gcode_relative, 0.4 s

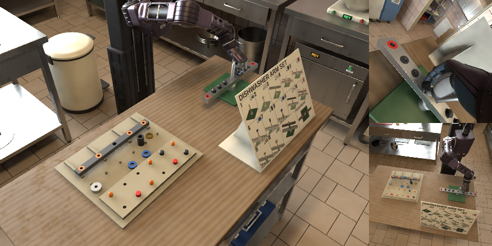R 524 -17 76, 3 -13 -99, 100 -5 4, 11, tips 12 28 104, 20 52 105, 5 51 105, -8 36 47, -18 35 43. Base. Camera 938 -1228 913, -36 64 -68, 86 51 1

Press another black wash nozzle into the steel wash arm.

G91 G1 X0.0 Y0.0 Z0.0 A0.0 B0.0 C0.0 S24.0
M100 (thumb) -0.7 -15.7 2.7
M100 (index) 0.9 11.3 1.4
M100 (middle) 0.1 12.5 2.2
M100 (ring) 0.0 -1.1 1.7
M100 (little) -0.2 -1.0 1.0
